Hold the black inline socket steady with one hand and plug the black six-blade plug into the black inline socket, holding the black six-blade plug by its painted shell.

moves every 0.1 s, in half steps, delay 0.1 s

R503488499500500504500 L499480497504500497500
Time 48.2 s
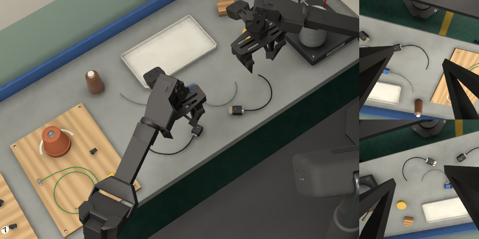C560 R521821472501600500417501445066 L468830433500600499416499445066

R501490498495520509500 L501480503506482489500
R498494499487552516500 L502478513509452480500
R493504501480582521500 L503484527510424469500
R488514505475598525500 L504492539510408465500
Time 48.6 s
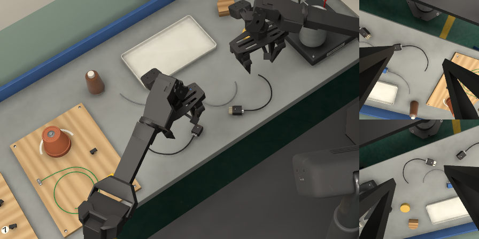C560 R520822472499600497410498457066 L469831435504600499425502434066

R485524507475602525500 L505498546510404460500
R479536509475602525500 L503508552510406460500
R474546511473602524500 L504516555510406462500
R472554510473600524500 L506522556510408462500
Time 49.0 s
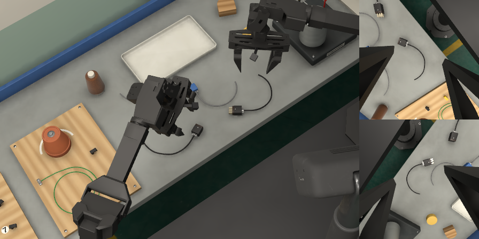C560 R516831473484598487403487520066 L470838444521598508475513404066

R472560510476598523500 L508526552509410464500
R476564510476594523500 L508530548510412465500
R479576509478590520500 L505534544511416467500
R480592507478588515500 L506536542511418467500
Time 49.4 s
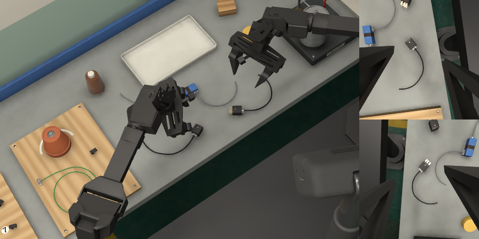C560 R512843475471595486424486563066 L472848451528594519520514403066

R483596507479584514500 L503548536509422471500
R485594506481580514500 L502566530505426473500
R487590502482574513500 L502574522504430477500
R488588500483570511500 L505572516503436479500
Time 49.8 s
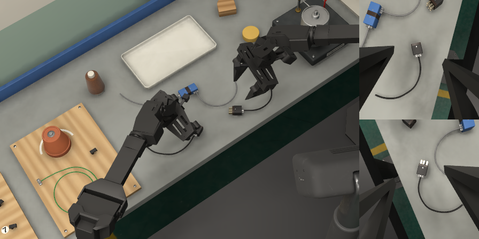C560 R509859476460591492461491592066 L472860456530590533560509421066

R490580497485564510500 L505568512502440480500
R493572496485560510500 L504560509502444480500
R495554497489546508500 L504544505503456486500
R496534498494528506500 L504524502
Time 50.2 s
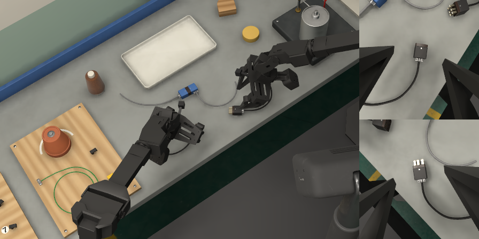C560 R508872476454589500500500600066 L472872458526586543586500448066

R498516499498512504500
hold
R498500499499502502492 L502496501503500499492
R497508496502500501500 L507502504
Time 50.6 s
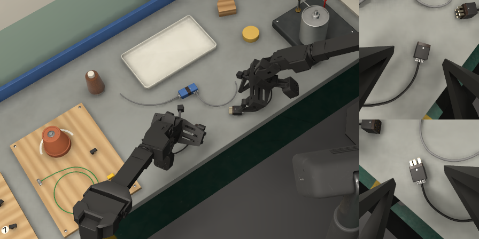C560 R508874476453588501505501600063 L472874458525586545588500452058

R496518495506496501485 L514510508500502500490
R493532492511494501500 L519522511499504502500
R491542491515492501493 L524528515499506502493
R491544491512492502500 L522532514499506502500
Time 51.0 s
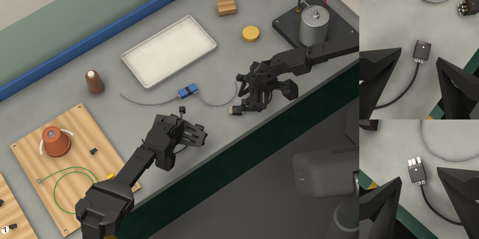C560 R508877476453588504504498600042 L473878459524587544588500452041

R493542492508492502495 L518536510497504501495
R496534495 L512530507
R496526498504498502500 L510518508
R496518498 L510504508
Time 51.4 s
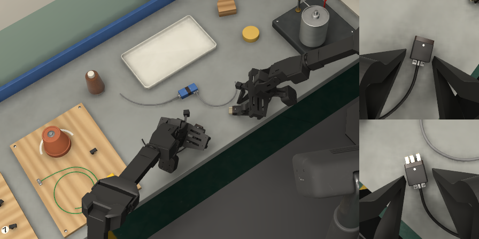C560 R507883475452588506501493600036 L475885459524588540587499450036

R497510496502500501500
L508492507
R499500497500498500463 L506492506503502499464
hold
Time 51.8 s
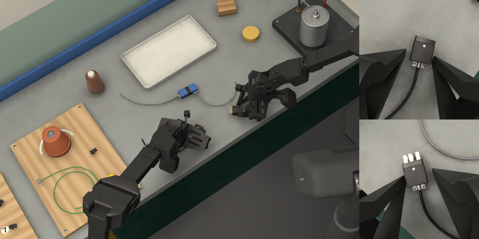C560 R507885475452588507501493600035 L475886459524588541587499450036

hold
L507492504
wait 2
R492466502502492505500 L508460511507508495500
R482440504501484510500 L507430515512516495500
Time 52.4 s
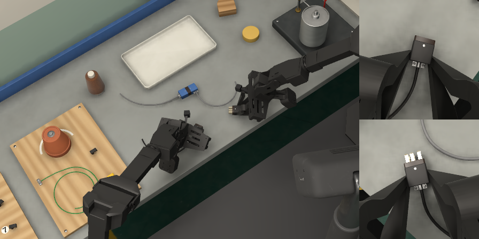C560 R507885474452588506500493600024 L475886459524588541586500450024

R475438500501472507500 L504416518513526493500
R465442497499466506500 L500412521513532493500
R456452489498458504500 L499428518508538493500
R449462486498454504500 L501448514505542496500
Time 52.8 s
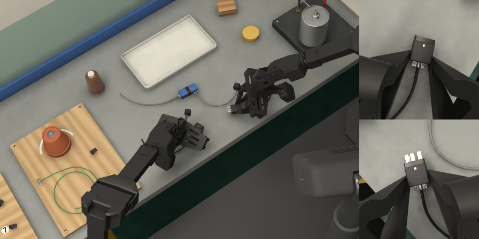C560 R505882474452588500487492599024 L475884460529588537580500439024

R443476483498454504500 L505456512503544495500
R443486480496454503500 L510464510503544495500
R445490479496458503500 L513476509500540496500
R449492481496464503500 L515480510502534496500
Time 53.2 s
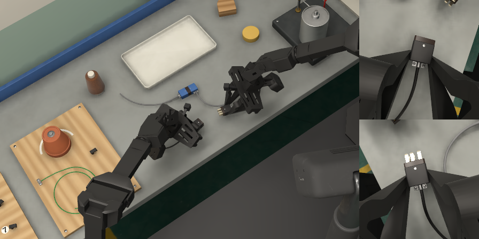C560 R498878471453588488462492592024 L475880460538588530563500422024

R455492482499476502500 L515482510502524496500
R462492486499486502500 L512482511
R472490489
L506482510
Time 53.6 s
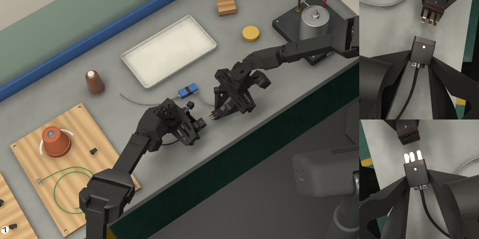C560 R492879468456588480448494585024 L477879461542588523550499413024

hold
R490488497
L502484508503500499500
L503494506500500504500
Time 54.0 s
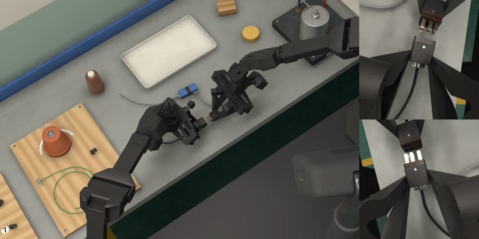C560 R491879468457588479447494584024 L478879461543588522549498413024

L501504503497500510500
L502512501494500515500
L503514499493502517500
L502512501491502516500
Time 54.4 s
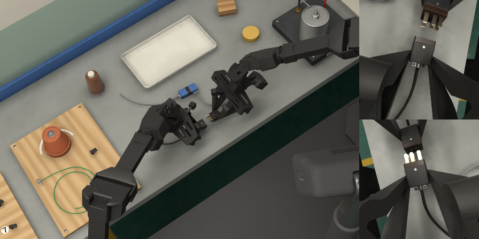C560 R491879467457588479446494584024 L477883460536591519550498413024

L501508503491502516500
L503500504496500511500
L504494505499500506512
hold
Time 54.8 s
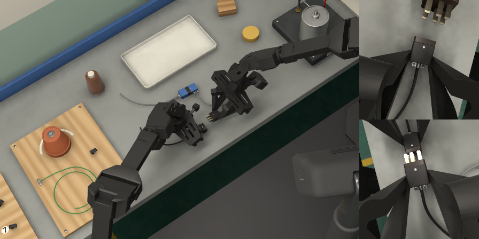C560 R491879467457588479446494584024 L476886460530594514549497413029

hold
hold
L505464507513498489500
L504444509520494479500
L504436509527492471500
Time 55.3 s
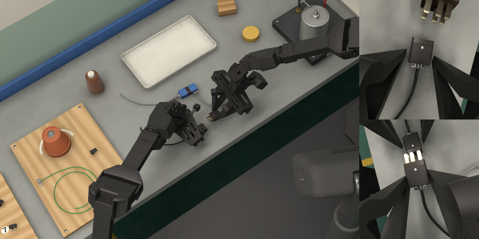C560 R491879467457588479446494584024 L477886460531594514550497413036

L503432511531490469500
L502430513531490469500
L500440512529490472500
L498470508518492480500
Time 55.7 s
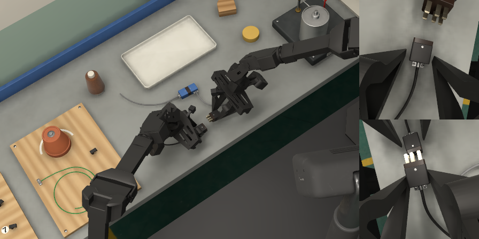C560 R491879467457588479446494584024 L477884460542587525553499415036

L497496505508494489500
L498498504
L498494504504498497464
hold
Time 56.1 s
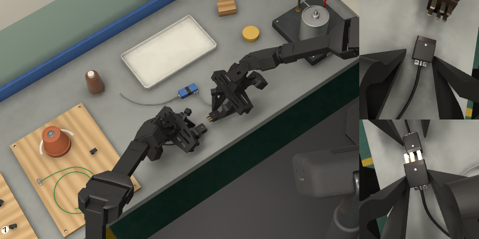C560 R491879467457588479446494584024 L477885460546584529555499416036

hold
hold
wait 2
R493490501503500499500 L500456509508502498500
R495492502505500496500 L501426514514504496500
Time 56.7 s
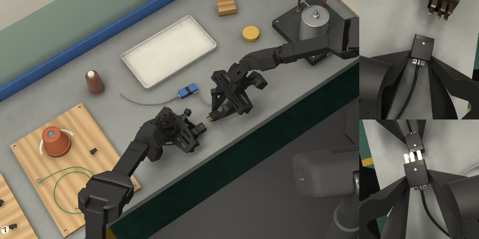C560 R491879467457588479446494584024 L477885460546584529555499416024

R495492502507500492500 L501410514515506497500
R495492502508498490500 L501398514515508497500
R493492501508498490500 L501396514516508495500
R493494501509498491500 L499410513514508496500
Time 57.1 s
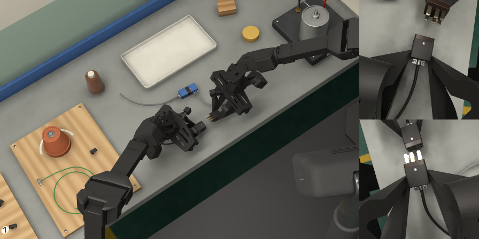C560 R491879468462591482446494584024 L477882460547584529552500415024

R493494501508498493500 L503442511511506497500
R493492501506498494500 L508468511505502498500
R493490501504498497500 L509476509
L509478509
